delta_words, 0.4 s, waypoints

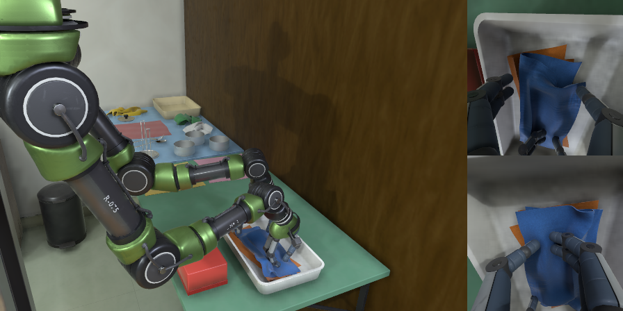R 159 700 848, -1 100 0, -92 -1 -40, 15, tips 0 -17 145, 12 15 146, -12 15 146. L 85 683 974, -24 97 -10, 89 26 38, 100, tips 0 59 145, 12 -58 146, -12 -58 146. Base. Camera 1523, 1 40 92, 100 -3 0

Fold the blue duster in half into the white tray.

R down 2 near 1 tipaway 0 open 2t500499500i500501500m500500500 L down 5 tipaway 0 open 1t500500500i500500500m500500500 B500500500
